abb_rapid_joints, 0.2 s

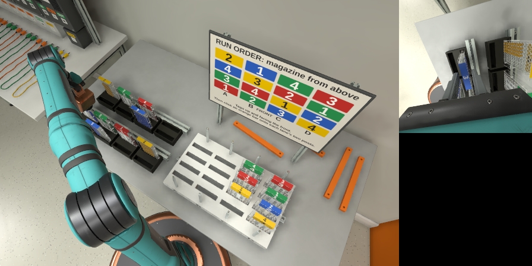R joints -68 7 92 0 81 155, 310 624 133, 0 0 -100, 100 7 0, 29. Base. Camera 154 -116 905, 37 31 -88, 59 -81 -3
MoveAbsJ [-68.3,7.3,91.9,-0.2,80.7,154.6], vmax, fine, tool0;
g_MoveTo 29.3;
Set_base [0.0,0.0,0.0];

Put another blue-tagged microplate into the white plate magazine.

MoveAbsJ [-68.3,7.5,92.8,0.0,79.5,154.5], vmax, fine, tool0;
